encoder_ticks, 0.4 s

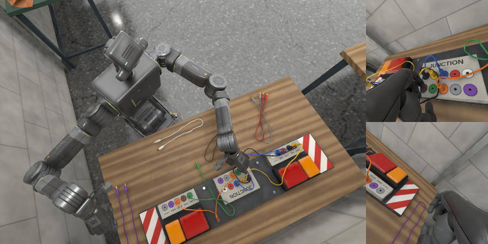R joints 131 87 -87 112 -102 96 -138, 422 -469 1042, 0 0 -100, 92 -38 0, 15, tips 17 26 107, 17 68 108, 6 43 74, -10 40 66, -22 39 59. L joints 95 9 -71 60 49 -79 57, 698 22 914, 1 -8 -100, -99 -11 0, 15, tips 17 -26 106, 17 -68 108, 6 -44 74, -10 -40 66, -22 -39 60. Torso joints 184. Base. Camera 557 -159 1781, -23 21 -95, 76 65 -4
3540,3038,1060,3319,885,3140,482,15,17,26,107,17,68,108,6,43,74,-10,40,66,-22,39,59,3133,2149,1238,2735,2610,1153,2694,15,17,-26,106,17,-68,108,6,-44,74,-10,-40,66,-22,-39,60,184,0,0,2048

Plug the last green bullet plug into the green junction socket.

3540,3039,1060,3320,885,3139,482,15,17,25,107,17,68,108,6,43,74,-10,40,66,-21,39,59,3155,2141,1250,2722,2620,1135,2681,15,17,-26,106,17,-69,108,7,-44,74,-10,-40,66,-21,-39,59,184,0,0,2048
